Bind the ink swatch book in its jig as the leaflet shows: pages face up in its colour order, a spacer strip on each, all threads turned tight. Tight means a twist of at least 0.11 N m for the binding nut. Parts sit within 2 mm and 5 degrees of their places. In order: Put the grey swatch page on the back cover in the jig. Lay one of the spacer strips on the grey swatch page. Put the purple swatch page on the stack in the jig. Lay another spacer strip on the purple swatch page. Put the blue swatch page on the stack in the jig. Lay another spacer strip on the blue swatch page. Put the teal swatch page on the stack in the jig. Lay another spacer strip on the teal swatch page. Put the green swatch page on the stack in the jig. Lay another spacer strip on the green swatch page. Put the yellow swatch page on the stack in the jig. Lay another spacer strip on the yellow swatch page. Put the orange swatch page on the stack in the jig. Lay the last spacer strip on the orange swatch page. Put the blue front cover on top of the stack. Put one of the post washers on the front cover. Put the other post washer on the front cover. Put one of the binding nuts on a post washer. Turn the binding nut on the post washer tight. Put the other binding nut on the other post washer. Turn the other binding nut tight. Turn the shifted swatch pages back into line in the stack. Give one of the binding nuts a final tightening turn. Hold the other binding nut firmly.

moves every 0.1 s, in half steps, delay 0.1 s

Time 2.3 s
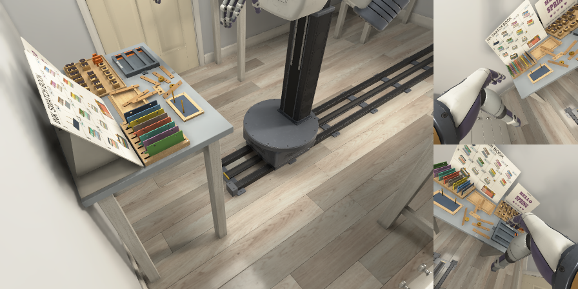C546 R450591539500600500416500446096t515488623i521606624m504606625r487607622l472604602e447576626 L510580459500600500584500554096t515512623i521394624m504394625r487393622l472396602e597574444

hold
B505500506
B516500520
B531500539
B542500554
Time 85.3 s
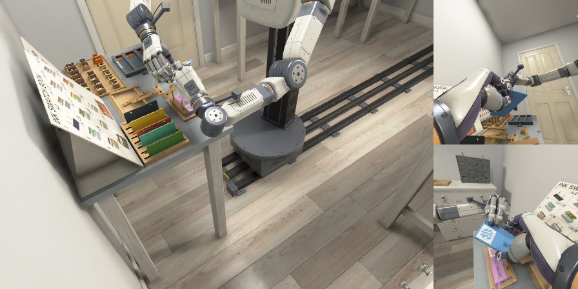C546 R454625463554581476493476403055t515512624i521582625m504582625r487582622l472579609e419590580 L465619456471520593542590494000t515461624i523448625m506447625r490457556l478458551e548632460

Lt500505500i500492500m500492500r500501502l500501501
Lt500506500r501503504l501502505
Lt500503500r500501505l500501503
Lr500501503l501502505
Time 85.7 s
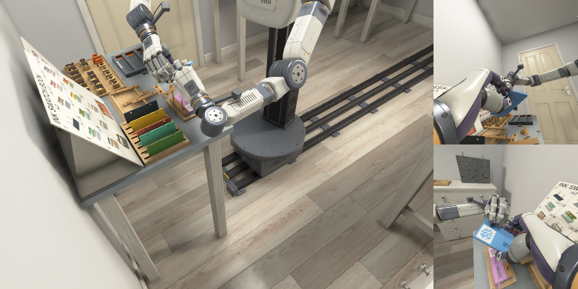C546 R454625463554581476493476403055t515512624i521582625m504582625r487582622l472579609e419590579 L464619456470520593542590493012t515467624i523440625m506440625r490459559l478459554e548632460

Lr500500502l500500503
Lr500500502
L506498489r500500502l500500502
L514492467497500499500r500500502
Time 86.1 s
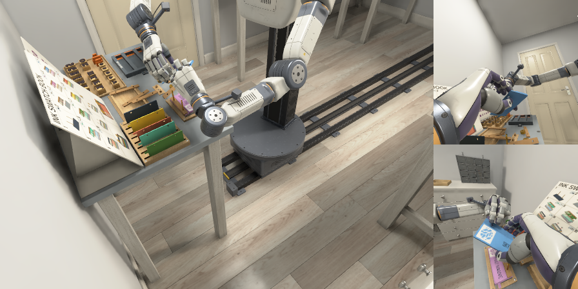C546 R454625463554581476493477403055t515512624i521582625m504582625r487582622l472579609e419590579 L465619456471520593542590493013t515467624i523439625m506439625r490459562l478460557e548631459

L529486452485498500500r500500502
L547484448464496499500r500500502l501500501
R502502499504510505500 L552486450451496498500r500500502
R506506499513524509500 L540488453446496498500
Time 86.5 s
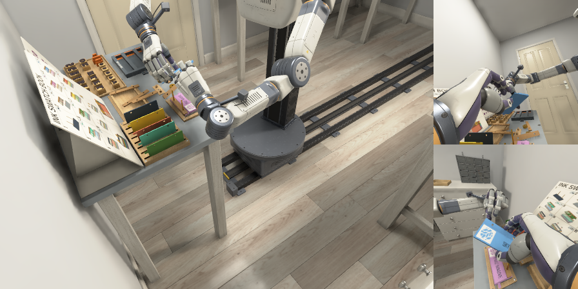C546 R454626463554581476492477403055t515512624i521582625m504582625r487582622l472579609e419588579 L471617447469535588543588480013t515467624i523439625m506439625r490459565l478460559e553625452

R509506500519536513500t502506500e507374481 L520496456449496499500r500501501l500501501
R508508503522538514500e515378471 L500504456451496498500
R505506502522536514500 L485510456455496498500
R504510500524540513500 L473512455453494497500
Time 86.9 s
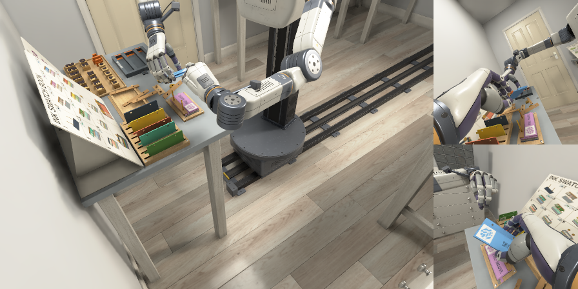C546 R455627464540588476471488405055t516512625i521582625m504582625r487582622l472579609e421567575 L475618437467564570545575452013t515467624i523439625m506439625r490460566l478461560e553614446

R504510498524544515500t499505500 L465516452448494497500
R508510499525546517500 L463516449444494497500
R510510498526546519500 L465518448442496498500
R510514498526546519500e542466428 L465518448442496498500
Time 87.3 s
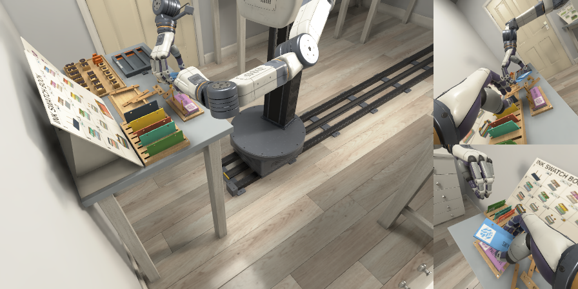C546 R455630464524595482445498417055t516512625i521582625m504582625r487582622l472579609e427560565 L468622426467585541549553430013t515467624i523439625m506439625r490460566l478461560e547601445

R507518497525544517500e549470423 L463520447445494499500
R507526497524542515500 L463520447445494499500
R505534498522538514500 L464520450445494499500
R504542500516526510500 L475514465460496499500
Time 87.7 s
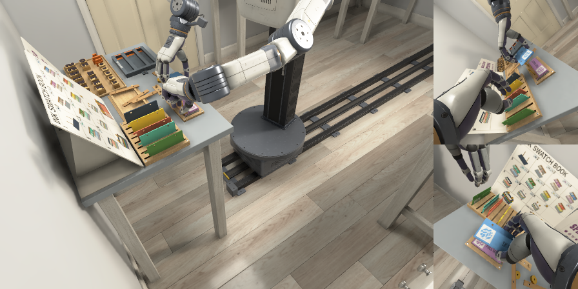C546 R456634464508599494422503438055t516512625i521582625m504582625r487582622l472579609e436556550 L461627414468595504552521417013t515467624i523439625m506439625r490460566l478461560e542594446

R503544501 L488506483
R500532500t499506499e498528490
R500514500
hold
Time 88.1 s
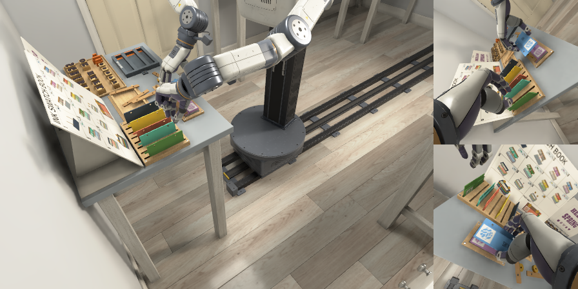C546 R456641464505600498417503444055t516512625i521582625m504582625r487582622l472579609e437561546 L458628410468594492553511416013t515467624i523439625m506439625r490460566l478461560e541593446

hold
hold
hold
R500504500497500499500
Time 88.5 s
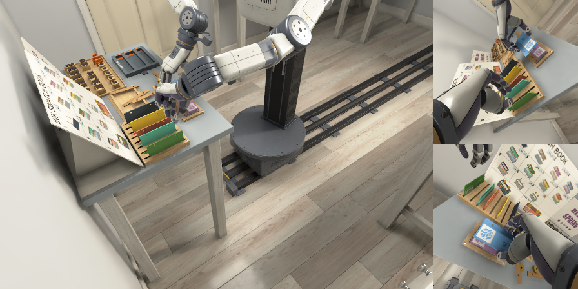C546 R456641464505600498417503444055t515512624i521582625m504582625r487582622l472579609e437561546 L458628410468594492553511416013t515467624i523439625m506439625r490460566l478461560e542593446

R500508500
R498512501497498499500
R498510501496498500500
R498510501
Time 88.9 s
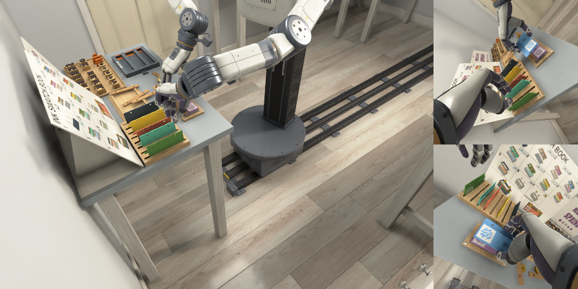C546 R456643464505600496418502443055t515512624i521582625m504582625r487582622l472579609e436562547 L458628410468594492553511416013t515467624i523439625m506439625r490460566l478461560e542593446

R500508500
R500508500
R500508500
R500506500
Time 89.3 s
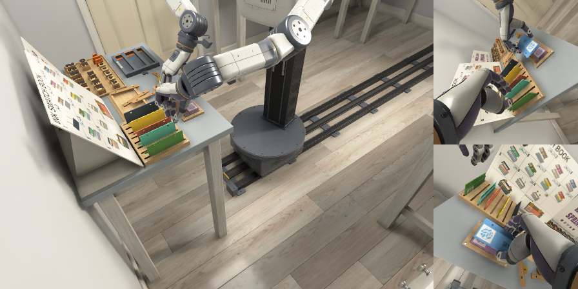C546 R456645464505600495418501443055t515512624i521582625m504582625r487582622l472579609e436563547 L458628410468594492553511416013t515467624i523439625m506439625r490460566l478461560e542593446

hold
hold
hold
R500510500t499507500i500497500m500497500
R501520502502500499500e494524501
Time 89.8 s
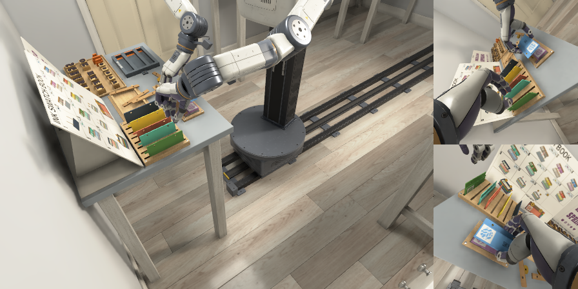C546 R456645464505600495418501443055t515512624i521582625m504582625r487582622l472579609e436564547 L458628410468594492553511416013t515467624i523439625m506439625r490460566l478461560e542593446

R501528502e491540500
R498530501
R497532499m500497499r500499500
R500532500
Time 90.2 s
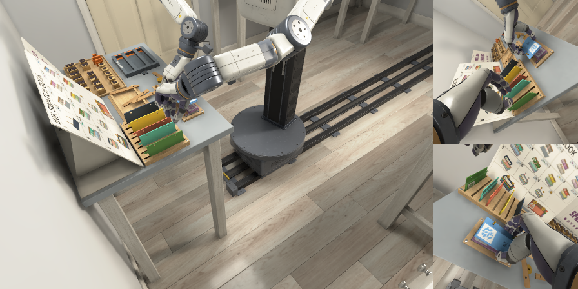C546 R456651464506600496418502443055t514513625i521582625m504582625r487581622l472579609e435570546 L458628410468594492553511416013t515467624i523439625m506439625r490460566l478461560e542594446

R502520499
hold
hold
hold
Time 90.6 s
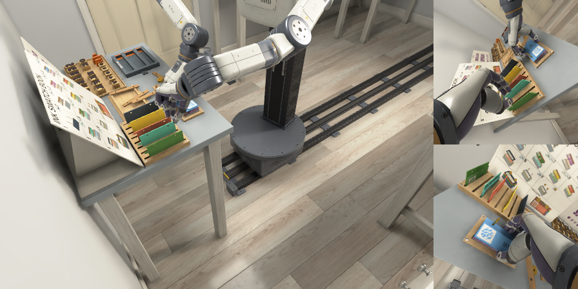C546 R456654464506600496418502443055t514512625i521582625m504582625r487581622l472579609e435572546 L458628410468594492553511416013t515467624i523439625m506439625r490460566l478461560e542594446

Rt500503500i500498500m500498500
Rt501500500i500499500m500499500
Rt500498500i500502500m500502500r500502500l500502500
Rt500496500i500505500m500505500r500505500l500505500
Rt500490500i500510500m500510500r500511500l500512499
Rt500491500i500507500m500507500l501510499
Rt500495500l501505500
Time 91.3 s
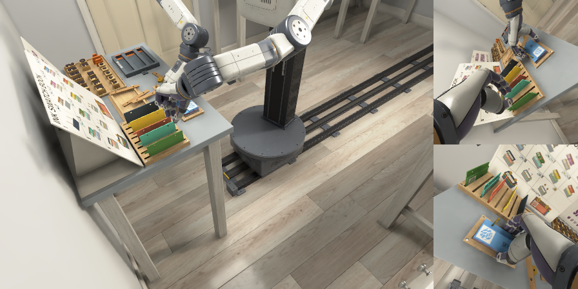C546 R456654464506600496418502443070t515505625i521590625m504590625r487589622l472588609e435572546 L458628410468594492553511416013t515467624i523439625m506439625r490460566l478461560e542594446

hold
Rl500501500
Rl500502499
R500484500
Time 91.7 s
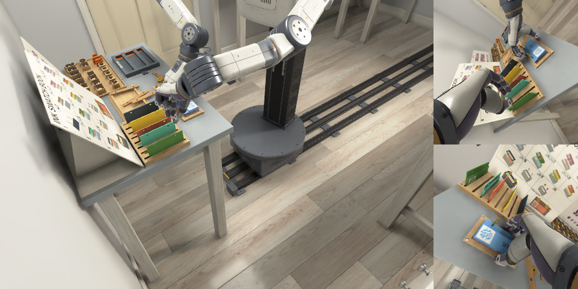C546 R456654464506600496418502443074t514502625i521591625m504591625r487592622l473592608e435572546 L458628410468594492553511416013t515467624i523439625m506439625r490460566l478461560e542594446

R500454500
R500430500
R500422500e501452513
R500438500
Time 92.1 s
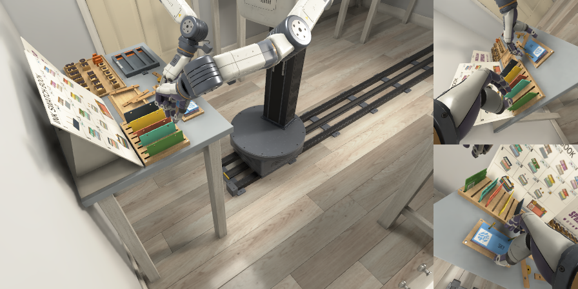C546 R456644464506600496418502443074t515502625i521591625m504591625r487592622l473590609e434566548 L458628410468594492553511416013t515467624i523439625m506439625r490460566l478461560e542594446

R500468500
R500494500
hold
hold
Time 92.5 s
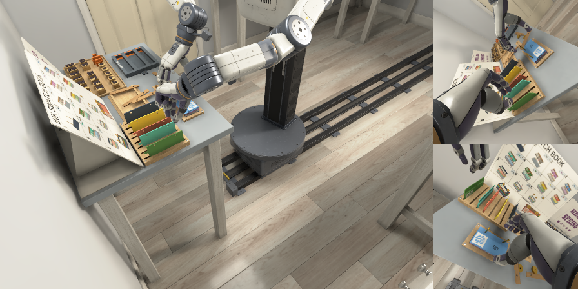C546 R456638464506600496418502443074t515502625i521591625m504591625r487592622l473590609e435563549 L458628410468594492553511416013t515467624i523439625m506439625r490460566l478461560e542594446

Ri500501500m500499500
Rt500497500i498504500m500488498r500493499l499502499
Rt500491500i496509500m501468483r501468490l501484502
Rt500488499i495512499m502457461r502451467l505457489
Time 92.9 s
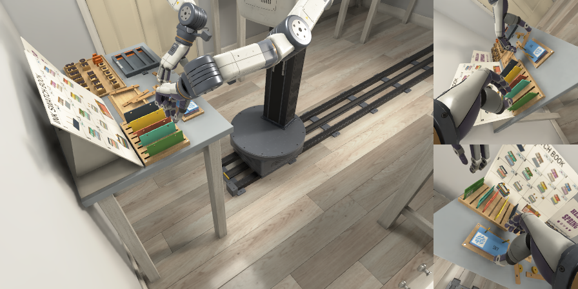C546 R456638464506600496418502443073t514498625i519597626m504575621r488579619l474584610e435563549 L458628410468594492553511416013t515467624i523439625m506439625r490460566l478461560e542594446

Rt501490498i496509498m502469456r502460451l506451463
Rm501486470r502482461l503471449
Rl499496466
Rm500499495l499503488
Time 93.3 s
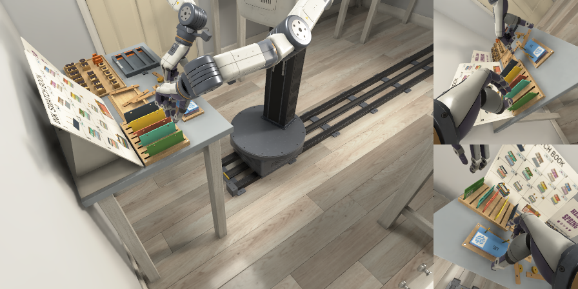C546 R456638464506600496418502443070t515489623i515604624m506543577r490540571l478538564e435563549 L458628410468594492553511416013t515467624i523439625m506439625r490460566l478461560e542594446

Rt500499500r500500495l501501496
Rl501500497
hold
Rl500500499
